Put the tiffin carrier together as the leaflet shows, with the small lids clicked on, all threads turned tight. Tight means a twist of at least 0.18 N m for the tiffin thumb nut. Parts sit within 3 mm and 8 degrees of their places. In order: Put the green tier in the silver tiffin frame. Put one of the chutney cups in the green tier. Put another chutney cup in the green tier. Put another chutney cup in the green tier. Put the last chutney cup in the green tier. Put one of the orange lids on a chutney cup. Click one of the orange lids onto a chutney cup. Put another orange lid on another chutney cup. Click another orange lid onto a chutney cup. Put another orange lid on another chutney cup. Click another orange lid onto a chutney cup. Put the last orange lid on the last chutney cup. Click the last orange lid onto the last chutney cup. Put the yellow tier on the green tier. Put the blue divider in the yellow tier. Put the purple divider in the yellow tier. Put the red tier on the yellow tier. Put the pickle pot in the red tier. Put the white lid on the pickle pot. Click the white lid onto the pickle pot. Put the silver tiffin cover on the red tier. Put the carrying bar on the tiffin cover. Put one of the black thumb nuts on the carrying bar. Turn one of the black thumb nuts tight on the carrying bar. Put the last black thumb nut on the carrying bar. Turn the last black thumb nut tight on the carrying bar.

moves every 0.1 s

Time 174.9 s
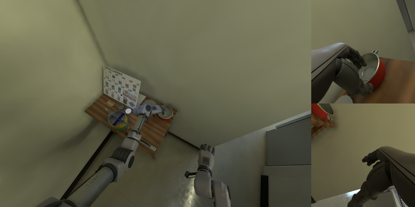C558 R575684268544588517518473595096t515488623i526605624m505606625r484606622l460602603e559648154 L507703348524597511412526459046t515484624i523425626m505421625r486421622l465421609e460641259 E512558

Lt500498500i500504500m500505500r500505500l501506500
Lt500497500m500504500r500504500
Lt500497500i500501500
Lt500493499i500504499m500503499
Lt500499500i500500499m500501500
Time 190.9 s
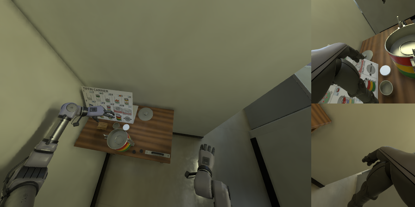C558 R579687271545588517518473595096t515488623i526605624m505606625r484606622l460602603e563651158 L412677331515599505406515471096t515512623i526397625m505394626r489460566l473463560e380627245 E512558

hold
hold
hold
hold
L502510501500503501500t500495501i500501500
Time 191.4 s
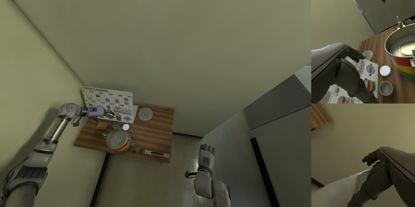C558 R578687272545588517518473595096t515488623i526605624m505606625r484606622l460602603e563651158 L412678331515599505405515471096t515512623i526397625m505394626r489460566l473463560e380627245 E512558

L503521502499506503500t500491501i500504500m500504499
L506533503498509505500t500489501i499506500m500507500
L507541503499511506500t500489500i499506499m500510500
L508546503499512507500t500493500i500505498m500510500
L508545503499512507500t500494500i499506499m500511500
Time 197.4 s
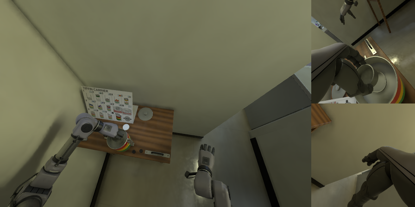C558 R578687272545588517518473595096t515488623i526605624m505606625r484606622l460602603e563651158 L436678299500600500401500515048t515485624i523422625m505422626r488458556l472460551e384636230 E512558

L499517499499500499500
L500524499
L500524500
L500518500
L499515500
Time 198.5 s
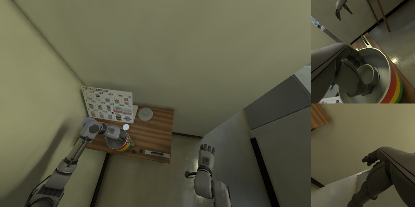C558 R578687272545588517518473595096t515488623i526605624m505606625r484606622l460602603e563651158 L436691298500600500401501515048t515485624i523422625m505422626r488458556l472460551e393644228 E512558

L500500500t501485498i500507499m500508498
Lt500495500i500502500m500503500
L500498500t500501500i500499500m500499500
L500495500
L500485500i500499500m500499500
L500474502t500501500i500499500m500499500
L501463511t500503500i500497500m500497500
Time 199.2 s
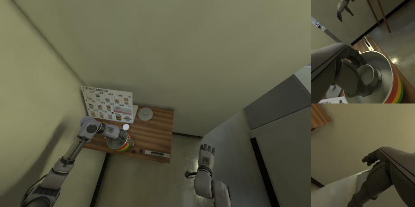C558 R578687272545588517518473595096t515488623i526605624m505606625r484606622l460602603e563651158 L436687298500600500401501515052t515487624i523420626m505420626r488458556l472460551e389641229 E512558

L503459522t500506500i501494500m500494500r500501503l500501502
L504464538r500501505l500501504
L503475549500500500500r500502506l501502505
L501488556m500499499r500501505l500501505
L500501554r500501504l500501504
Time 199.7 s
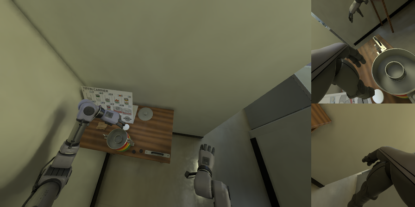C558 R578687272545588517518473595096t515488623i526605624m505606625r484606622l460602603e562651158 L437670318501600500401501515064t515493624i524414626m505414626r489460563l473462557e398641249 E512558

L501518541r500500503
L502533526
L502548511
L500555503
L500560500
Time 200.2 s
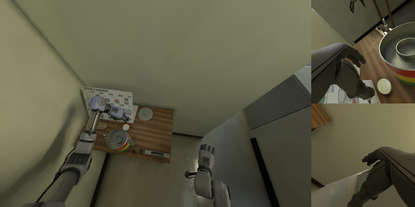C558 R578687272545588517518473595096t515488623i526605624m505606625r484606622l460602603e562651158 L438685331501600499401501515064t515493624i524414626m505414625r489460566l473463559e414644259 E512558

L500558499
L500551499
L500538499
L500522499
L500508499
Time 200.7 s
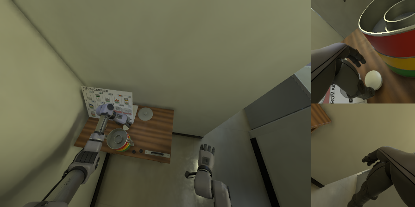C558 R578687272545588517518473595096t515488623i526605624m505606625r484606622l460602603e562651158 L438710331501600499401501515064t515493624i524414626m505414625r489460566l473463559e421646261 E512558

hold
hold
L500512500
L501523500
L501525500
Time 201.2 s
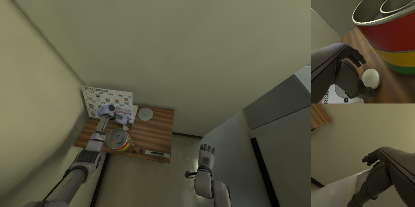C558 R578687272545588517518473595096t515488623i526605624m505606625r484606622l460602603e563651158 L438715331501600499401501515064t515493624i524414626m505414625r489460566l473463559e423645262 E512558

L500519501501501501500
L500513500
L501509500
hold
hold
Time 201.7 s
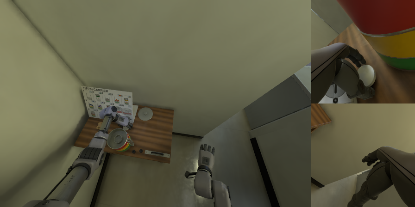C558 R578687272545588517518473595096t515488623i526605624m505606625r484606622l460602603e562651158 L438722331500600500401500516064t515493624i524414626m505414625r489460566l473463559e426644265 E512558

L499500500
hold
Lt500498500i500501500m500502500
Lt500495500i500504500m500505500
Li500505500
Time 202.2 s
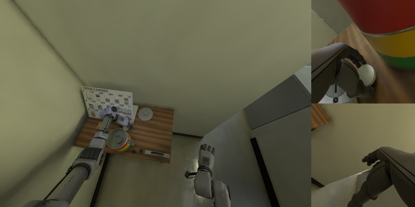C558 R578687272545588517518473595096t515488623i526605624m505606625r484606622l460602603e563651158 L438722331500600500401500516060t515491624i524416626m505416625r489460566l473463559e426644265 E512558

Lt500495500i500504500m500505500
Lt500496500i500505500m500505500
Lt500496500i500505500m500505500
Lt500501500i500505500m500499500
Lt501496500i500501500m500501500
Lt501487499i500504499m500505499r500500498l500499498
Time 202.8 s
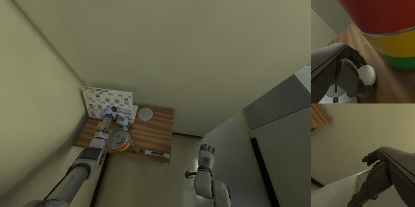C558 R578687272545588517518473595096t515488623i526605624m505606625r484606622l460602603e563651158 L438722331500600500401500516052t515488624i523422626m505421625r489460566l473463559e426644265 E512558

Lt502478497i499508499m500510498r500500497l500500497
L500499500t501478496i499511498r500500497
L500497500t501478496i499513498m500512497r500500497l500500498
L500492500r500500497l500500498
L500485500r500500497l500500498
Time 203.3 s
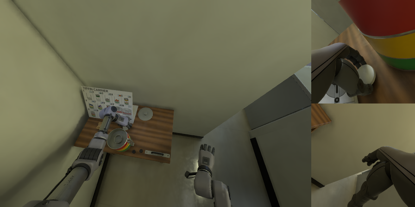C558 R578687272545588517518473595096t515488623i526605624m505606625r484606622l460602603e563651158 L438721331500600500401500516048t514485624i523422625m505422625r489460562l473462556e425645264 E512558

L500477500t502478496i499512498r500499497l500499498
L500464500
L500454500r500499498l500499498
L500447500
L500442500r500499498l500499498
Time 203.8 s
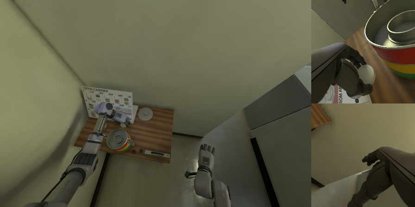C558 R578687272544588517518473595096t515488623i526605624m505606625r484606622l460602603e563651158 L438701331499600501401499516048t514485624i523423625m505422625r488459557l473461552e419646258 E512558

L499441500
L500442498
L501449489
L502458477
L502476460
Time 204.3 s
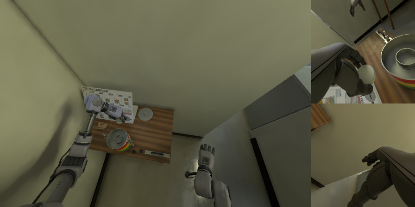C558 R578687272544588517518473595096t515488623i526605624m505606625r484606622l460602603e563651158 L438673326499600501401499516048t514485624i523423625m505422625r488458556l472460551e407643255 E512558

L502491448
L498506443
L493516446
L493523461
L495526476
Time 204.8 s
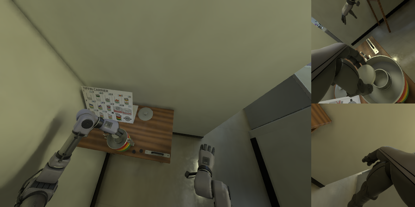C558 R578687271544588517518473595096t515488623i526605624m505606625r484606622l460602603e563651159 L437676301499600501401499516047t514485624i523423625m505422625r488458556l472460551e386638233 E512558

L499518490
hold
hold
hold
L499509500500500499500
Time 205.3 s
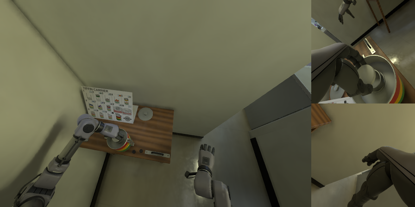C558 R578687272545588517518473595096t515488623i526605624m505606625r484606622l460602603e563651158 L436681298500600500401500516047t514485624i523423625m505422625r488458556l472460551e386638230 E512558

L499517500
L499518499499500499500
L500514499
L500509500500500500500
L500505501
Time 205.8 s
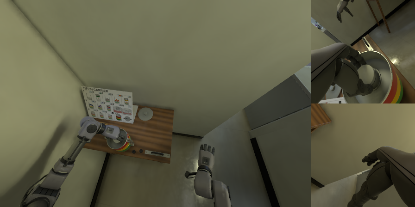C558 R578687272545588517518473595096t515488623i526605624m505606625r484606622l460602603e562651158 L436688298501600500401501516047t514485624i523423625m505422625r488458556l472460551e390642228 E512558

L500502500
L500501500t503478495r500499500l500499500
hold
hold
L500500500t502483498i499509499m500509498
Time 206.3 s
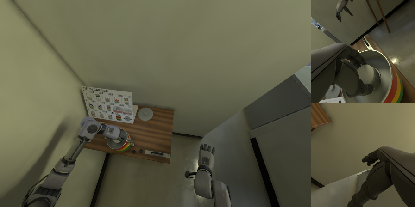C558 R578687272545588517518473595096t515488623i526605624m505606625r484606622l460602603e563651158 L436688298501600500401501516048t515485624i523423625m505422625r488457556l472460551e391642228 E512558

Lt500494500i500503500m500503500
L500499500t499500500i500499500m500499500
L500497500t500501500
L500492500i500499500m500499500
L500487500i500499500m500499500
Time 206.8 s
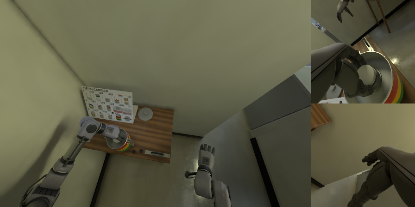C558 R578687272545588517518473595096t515488623i526605624m505606625r484606622l460602603e563651158 L436686298501600500401501516052t515487624i523421625m505420625r488457556l472460551e390641228 E512558

L499490500t500502500i500497500m500497500
Lt500504500i500496500m500496500
Lt500503500m500498500r500501502l500501502
Lr500502505l501502505
Lt501497500i500502500m500502500r500503510l501503508
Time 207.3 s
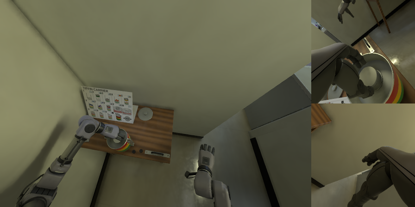C558 R578687272545588517518473595096t515488623i526605624m505606625r484606622l460602603e563651158 L436684298501600500401501516058t514490624i524417625m505417625r488459560l473461555e388640229 E512558

L502500500t501493500i499506500m500505500
L503500500t500490500i499509500m500508500
Lt500489500i499510500m500510500r500500501
L501500500t500489500i499510500m500511500
Lt500492500i499506500m500505500
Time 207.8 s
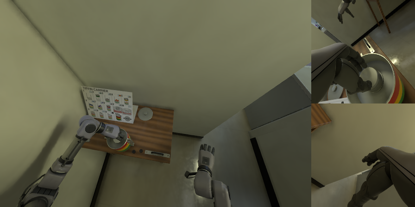C558 R578687272545588517518473595096t515488623i526605624m505606625r484606622l460602603e563651158 L437684298501600500401501516030t515476624i522430626m505430625r489460566l473463560e389640229 E512558

Lt500497500i500504500m500505500
Lt500497499i500503499m500503499
Lt501484495i499510497m500510497r500500498l500499498
L500501500t500499500i500501500m500501500r500500499l500499500
Lt501491498i500505499m500504499r500500498l500500499
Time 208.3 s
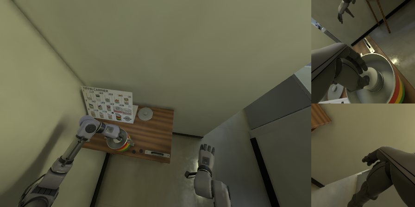C558 R578687272545588517518473595096t515488623i526605624m505606625r484606622l460602603e563651158 L437685298501600500401501516015t515467623i522437624m505437624r489460565l473462559e389641229 E512558

Lt500508502i500495501m500496501r500500501l500500501
L499501500m500497501
L499505499l500500501
L500510498
L500512497499500500500
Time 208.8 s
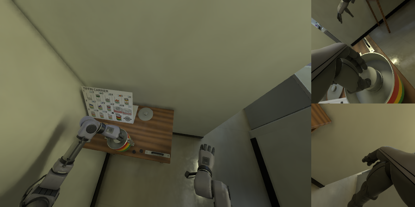C558 R578687272545588517518473595096t515488623i526605624m505606625r484606622l460602603e563651158 L437686298501600500401501516023t516472624i522434625m505434625r489460566l473462560e390641228 E512558

L500515496t499501501i500500501
Lt500496500i500501500m500502500
L500515495t501487497i500505499m500506498r500500498l500500498
Lt502478493i499510497m500510496r500500497
Lt502477493r500500497l500500497
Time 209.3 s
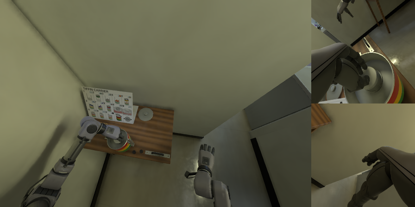C557 R579687272545588517518473594096t515488623i526605624m505606625r484606622l460602603e563651158 L438687298502600499401502516004t517458620i522437623m505442622r489460564l473462558e391642228 E512558

Lt501485495r500500497
L494510498t498520506i501493504m500489504r500500503l500500502
L493503500t498526507i501486505m500485504
L494497501501500502500t499525505i502482504m500483503
L498496501t499522503i502482502m500487502
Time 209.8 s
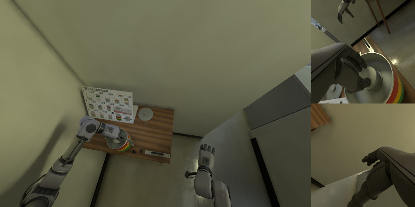C558 R578687272544588517518473595096t515488623i526605624m505606625r484606622l460602603e563651158 L436686298501600499401502516026t516471624i523430626m505430625r489460566l473462559e389641229 E512558

L500493500t499517501m500494501
L500482501t499505500i500501499m500499500
L501474502501498500500t500498499i499506499m500502499
L508477512500490500500t500496500
L518485523500480500500t500497500i500503500m500501500
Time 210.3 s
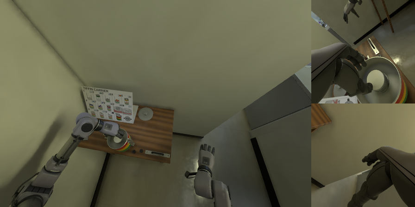C558 R578687272544588517518473595096t515488623i526605624m505606625r484606622l460602603e563651158 L437677300501600500401501511043t515483624i523424625m505425625r489460566l473462559e385637231 E512558

L528494535500473500500
L531501541500472500500t500499500
L533507547500471500500
L534510549500471500500
L533513549501471501500
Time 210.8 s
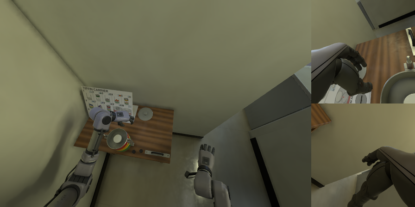C558 R578687272545588517518473595096t515488623i526605624m505606625r484606622l460602603e562651158 L454678324501600499410501457040t515481624i523425625m505425625r489460566l473462559e415653239 E512558

L532516549501472501500
L530520547500472501500
L528524547500471501500
L527529545501471501500
L526533543501474501500
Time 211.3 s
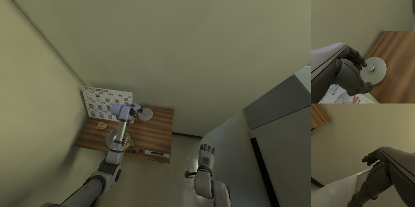C558 R578687272545588517518473595096t515488623i526605624m505606625r484606622l460602603e562651158 L469690348501600499442500419040t515481624i523425625m505425625r489460566l473462559e447654250 E512558

L525538540501482501500
L522539536
L518538529501498501500
L513530521501499501500
L507518511
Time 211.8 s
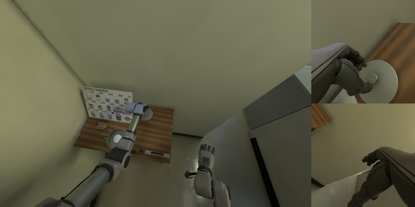C558 R578687272545588517518473595096t515488623i526605624m505606625r484606622l460602603e562651158 L479707363501600499452499412040t515481624i523425625m505425625r489460566l473462559e458645264 E512558

hold
hold
L500501499
L500501500
hold
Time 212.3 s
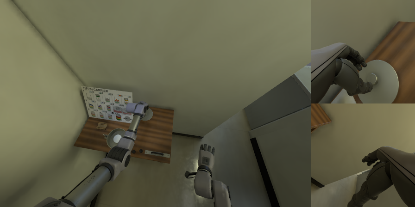C558 R578687272545588517518473595096t515488623i526605624m505606625r484606622l460602603e563651158 L479708363500600500452500412040t515481624i523425625m505425625r489460566l473462559e459644265 E512558

L500507500
L500518501
L501525501
L500523501501500500500
L500516500
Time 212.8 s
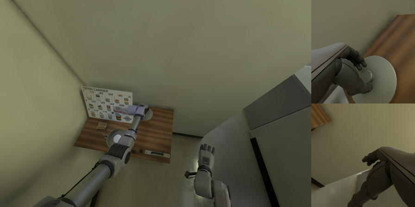C558 R578687272545588517518473595096t515488623i526605624m505606625r484606622l460602603e563651158 L479717364500600500452500412040t515481624i523425625m505425625r489460566l473462559e459642268 E512558

L500511500
L500506500
L500503500
hold
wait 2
Lt500497500i500504500m500504500
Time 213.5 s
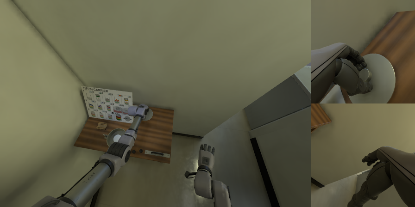C558 R578687272545588517518473595096t515488623i526605624m505606625r484606622l460602603e563651158 L479720364500600500452500412040t515481624i523425625m505425625r489460566l473462559e459641269 E512558

Lt500495500i499505500m500505500
Lt500495500i499505500m500505500
Lt500496500i499506500m500505500
Lt500496500i499506500m500505500
Lt500495500i499506500m500505500
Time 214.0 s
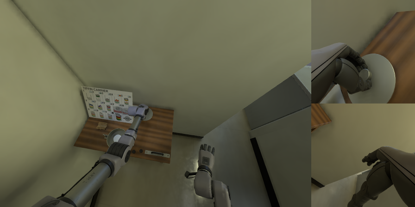C558 R578687272545588517518473595096t515488623i526605624m505606625r484606622l460602603e563651158 L479720364500600500452500412028t515476625i522433626m505433626r489460566l473462559e459641269 E512558

Lt500495499i500503499m500502499
Lt501483495i499507497m500506497r500500498l500500498
Lt503473491i499512496m500511495r500500497
Lt503472490i499514496m500513495r500500497l500500497
L500498501t503472490i499515495m500514494r500500497
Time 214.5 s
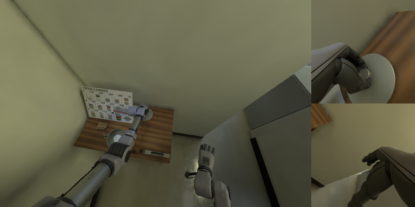C558 R578687272545588517518473595096t515488623i526605624m505606625r484606622l460602603e563651158 L479720364500600500452500412024t515473624i522434625m505433625r489460563l473462557e459641269 E512558

L500494501r500500497l500500498
L500488500r500500497l500500498
L500481498r500500497l500500498
L500470493500503500500
L500458486500508500500r500499497l500499498
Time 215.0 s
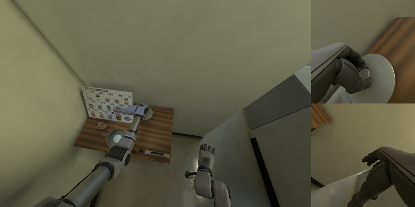C558 R578687272545588517518473595096t515488623i526605624m505606625r484606622l460602603e563651158 L479712363500600501450501413024t514473624i522435625m505434625r489460559l473462554e458644265 E512558

L498452479500514500500
L497450473499518500500
L494449469499520500500r500498499l500499499
L491450467499521500500
L486451465499523500500
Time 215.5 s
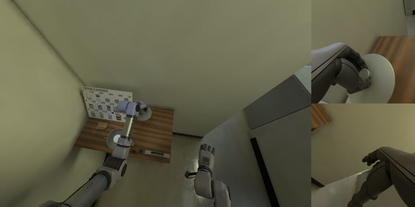C558 R578687272544588517518473595096t515488623i526605624m505606625r484606622l460602603e563651158 L477686349500600501427501432024t514473624i522435625m505434625r488457556l472461552e453651255 E512558

L481453464499524500500
L476456463499525500500
L470460462499526500500
L465468463499526500500
L459474461499528499500
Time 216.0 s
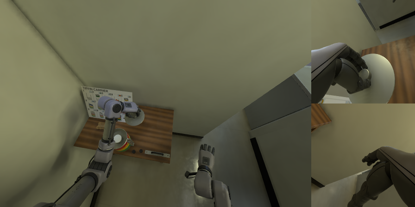C558 R579687272544588517518473595096t515488623i526605624m505606625r484606622l460602603e563651158 L464665330500600502405500469024t514473624i522435625m505434625r488457556l472460552e432652253 E512558

L457482460498528499500
L455490458498529500500
L457498456499525500500
L459506454499517499500
L467514458498509499500
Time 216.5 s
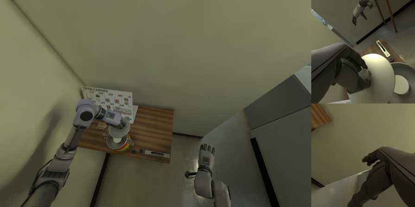C558 R578687272544588517518473595096t515488623i526605624m505606625r484606622l460602603e563651158 L442661308500600501401500512024t514473624i522435625m505434625r488457556l472460552e389637242 E512558

L478520469
L489518483499501499500t505473490l500499499
L496510493
hold
hold
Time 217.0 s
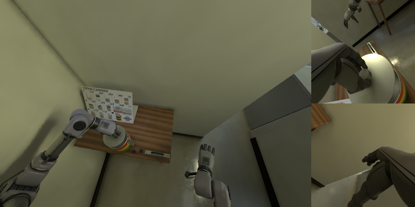C558 R578687272544588517518473595096t515488623i526605624m505606625r484606622l460602603e563651158 L436668299501600500401501516024t516473624i522435625m505434625r488457556l472460551e377628234 E512558

hold
L500512500500500502500
L500524499501500503500
L501527498
L500522499
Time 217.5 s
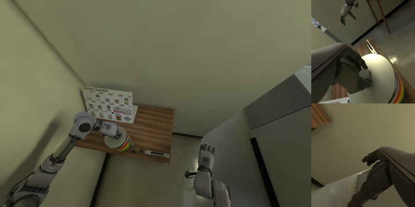C558 R578687272545588517518473595096t515488623i526605624m505606625r484606622l460602603e562651158 L436674298498600500401498516024t516473624i522435625m505434625r488457556l472460551e383635231 E512558

L499517501
L500514501
L500510500
L500505500
hold
